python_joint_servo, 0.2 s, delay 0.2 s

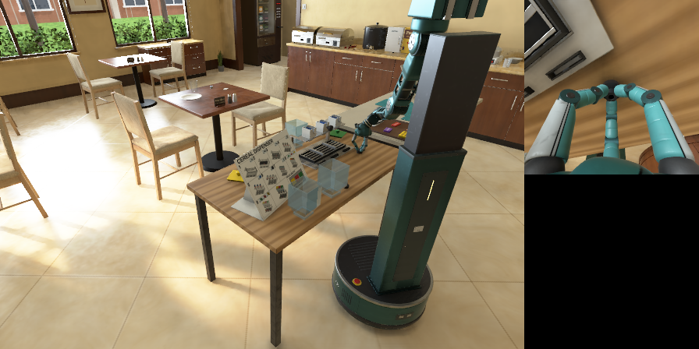R joints 13 20 50 45 -69 88, 473 -9 771, -4 6 -100, -45 -89 -3, 13, tips 0 -14 152, 12 7 152, -14 8 151. Torso joints 798. Base. Camera -1120 879 1613, 85 -14 -51, -18 -98 -2
arm.servo_j([0.226, 0.341, 0.876, 0.785, -1.198, 1.544])
arm.gripper.move(0.013)
arm.move_thumb(0.000, -0.014, 0.152)
arm.move_index(0.012, 0.007, 0.152)
arm.move_middle(-0.014, 0.008, 0.151)
torso.move(0.798)
base.move(0.000, 0.000, 0.000)

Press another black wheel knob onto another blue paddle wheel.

arm.servo_j([0.279, 0.209, 1.184, 0.804, -1.359, 1.461])
arm.gripper.move(0.000)
arm.move_thumb(0.000, -0.004, 0.147)
arm.move_index(0.001, 0.001, 0.146)
arm.move_middle(-0.002, 0.001, 0.145)
